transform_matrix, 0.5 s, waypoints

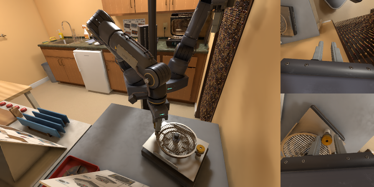R 535 -161 134, 0 0 -100, -100 2 0, 33. L 362 159 442, 0 0 -100, -61 79 0, 20. Base. Camera 884 -286 539, -82 15 -56, 22 97 -6
right matrix: -0.020 -1.000 0.003 0.535 -1.000 0.020 0.002 -0.161 -0.002 -0.003 -1.000 0.134; gripper: 0.033
left matrix: -0.791 -0.612 0.004 0.362 -0.611 0.791 0.004 0.159 -0.006 0.001 -1.000 0.442; gripper: 0.020
base: 0.000 0.000 0.000

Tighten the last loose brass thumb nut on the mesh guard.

right matrix: 0.887 -0.461 0.001 0.535 -0.461 -0.887 0.000 -0.160 0.001 -0.001 -1.000 0.135
left matrix: -0.791 -0.612 0.005 0.362 -0.612 0.791 0.005 0.159 -0.007 0.001 -1.000 0.442
